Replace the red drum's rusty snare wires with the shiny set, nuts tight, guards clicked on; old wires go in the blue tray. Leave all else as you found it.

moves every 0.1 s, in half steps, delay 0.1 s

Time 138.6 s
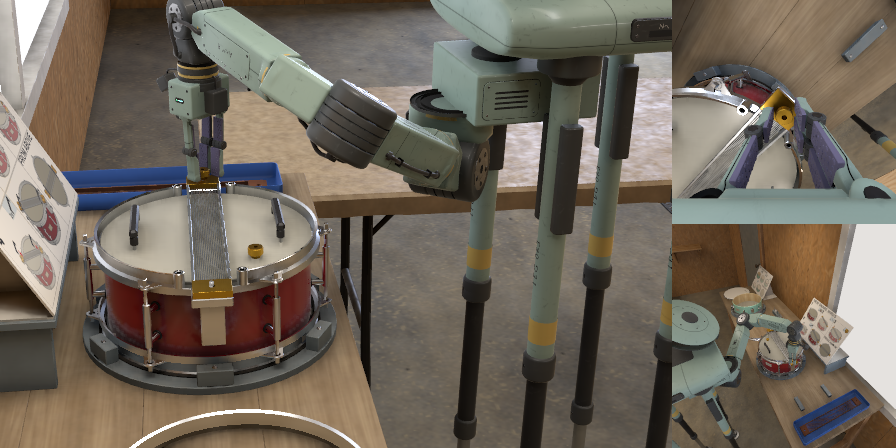C524 R445662667500600500536500593027e503621600

R500500500500394500500e498502501
R500500500500394500500e498502501
R500500500500392500500e503492503
R500500500500394500500e503496501
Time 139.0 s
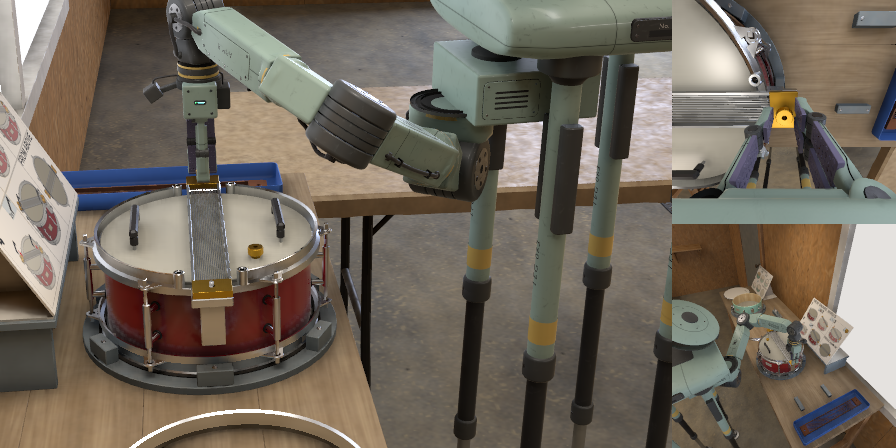C524 R445662667500600500466500594027e503620600

R500500500500396500500e496506499
R500500500500392500500e500498500
R500500500500392500500e500498500
R500500500500392500500e508488504
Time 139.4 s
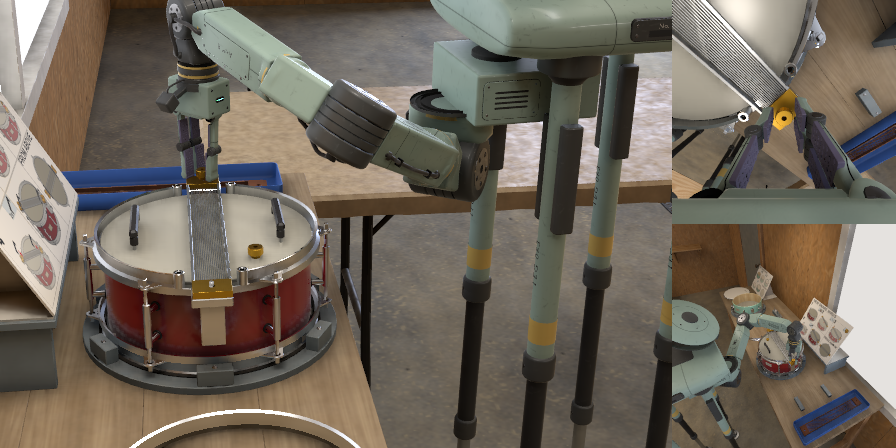C524 R445662667500600500405500531027e503620600

R500500500500394500500e505492503
R500498500500402500500e508486504
R500500500500438500500
R500500500500478500500
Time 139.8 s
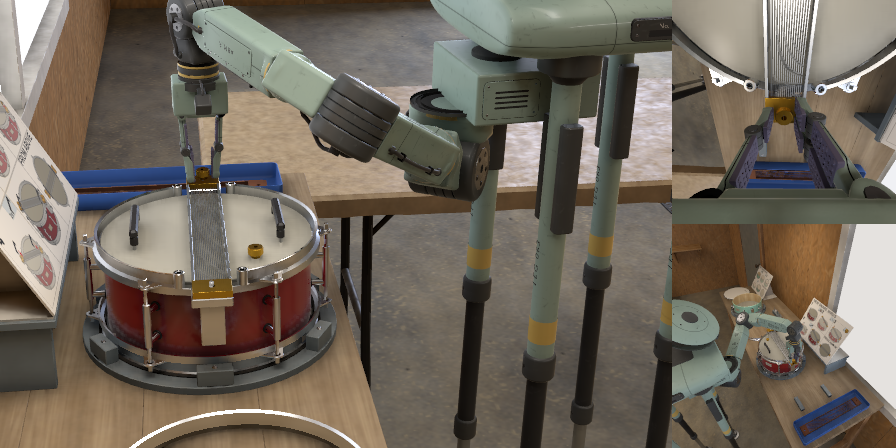C524 R445662667500600500405500467027e505617601

hold
R500500500500500500486
hold
hold
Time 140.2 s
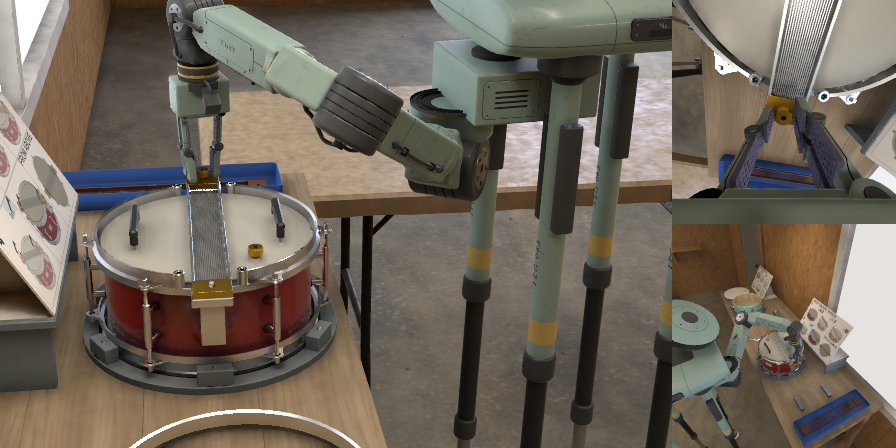C524 R445662667500600500407500464023e505617601

hold
hold
R500500500500500500492
hold
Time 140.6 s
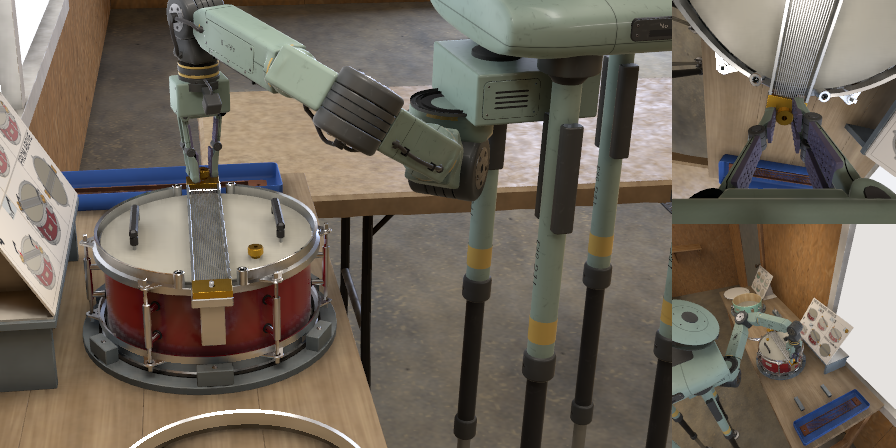C524 R445662667500600500407500464020e505617601

hold
R500500500500546500500
R500500500500590500500
R500500500500604500500e466556488
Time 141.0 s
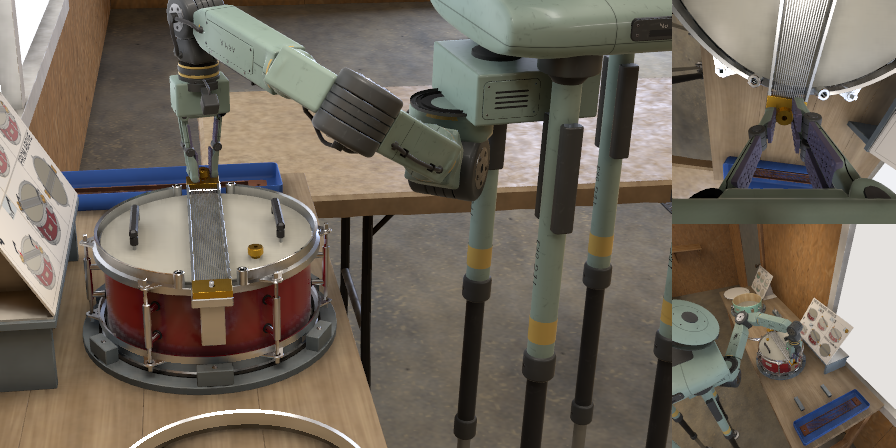C524 R445662667500600500401500486019e503621600

R500500500500608500500
R500500500500608500500e480534496
R500500500500608500500e489518499
R500500500500608500500e500502500
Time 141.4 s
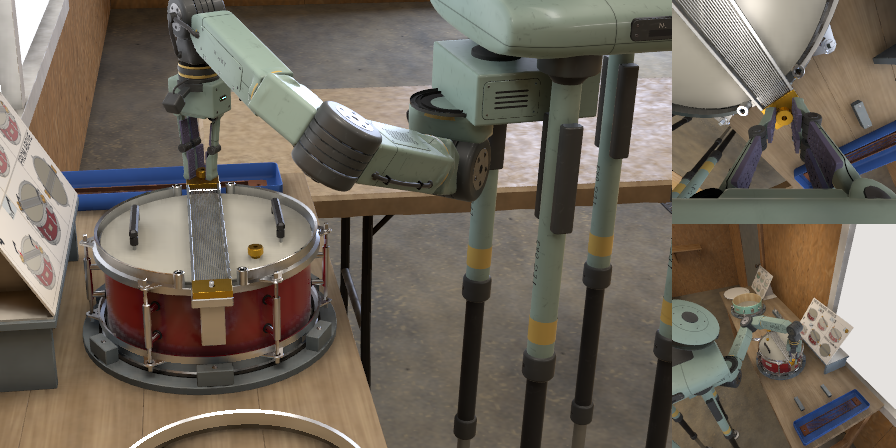C524 R445662667500600500429500571019e498630599

R500500500500606500500e500500500
R500500500500606500500e498500501
R500500500500608500500e500500500
R500500500500606500500e498504501
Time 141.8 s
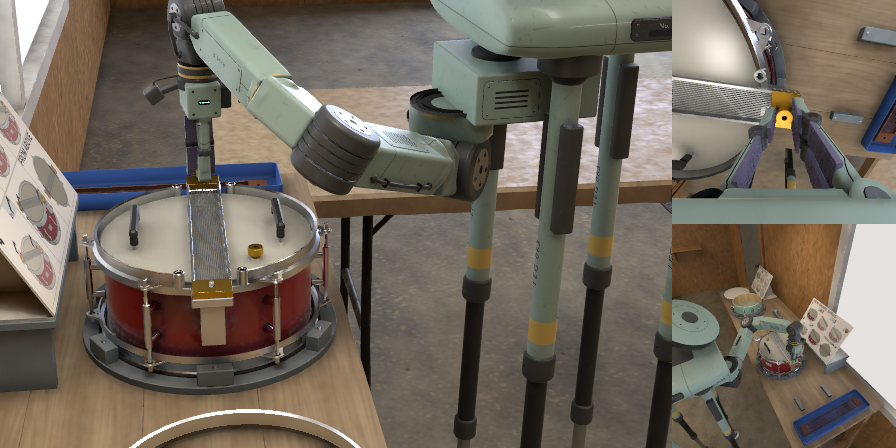C524 R445662667500600500493500600019e498630599

R500500500500604500500e501498502
R500500500500606500500e505488503
R500500500500608500500e500498500
R500500500500606500500e500498500
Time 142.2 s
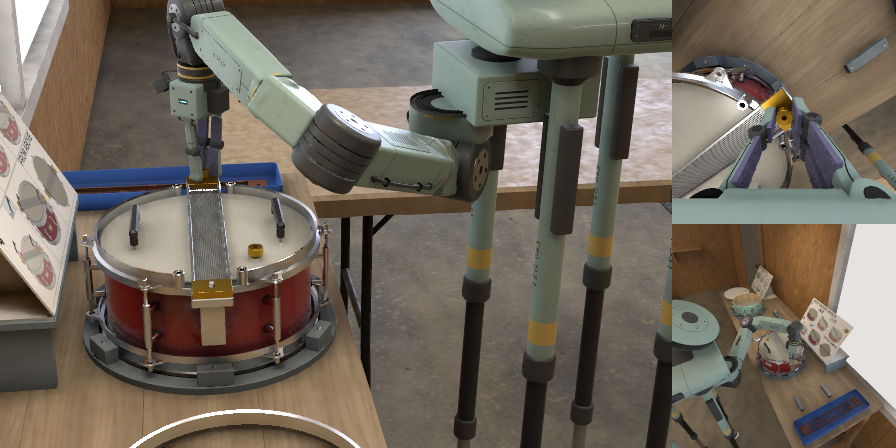C524 R445662667500600500567500574019e498629599

R502500499498606501500e498502501
R502500499498608501500e498502501
R502500499500606500500e503496501
R502500499500606500500e498502501
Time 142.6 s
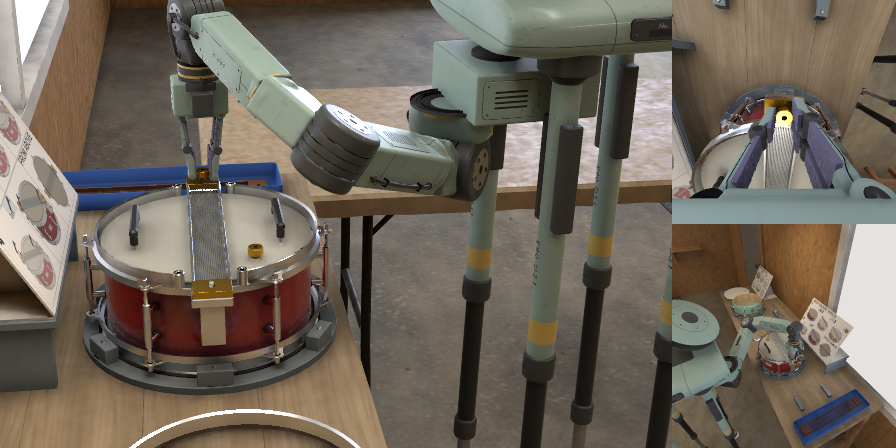C524 R445663667500600500600500502019e498629599

R502500499500606500500e500500500
R502500499500608500500e498502501
R502498499500608500500e498502501
R499498498498608501500e502498499
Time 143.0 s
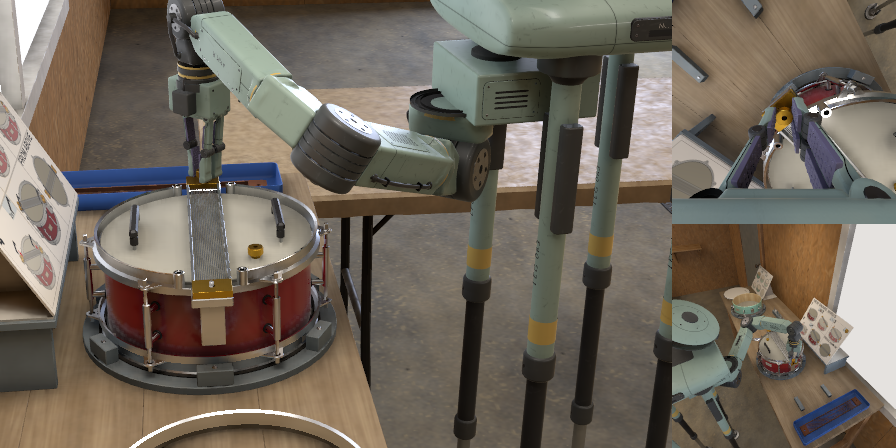C524 R445663667500600500571500429019e498630599

R499498498498608501500e498502501
R499498498500608500500e500500500
R499498498500606500500e500498500
R499498498498606501500e500498500
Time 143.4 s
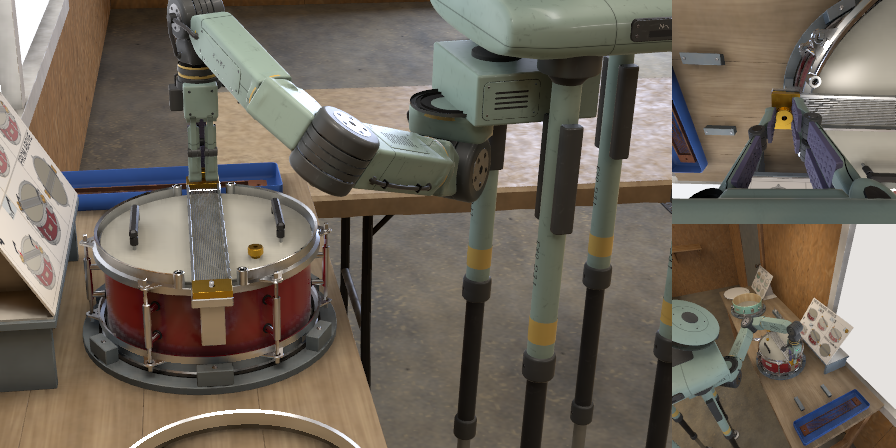C524 R445663667500600500497500400019e498630599

R499498498498600501510
R499498498498562501507e490514501
hold
R500500500500502500500
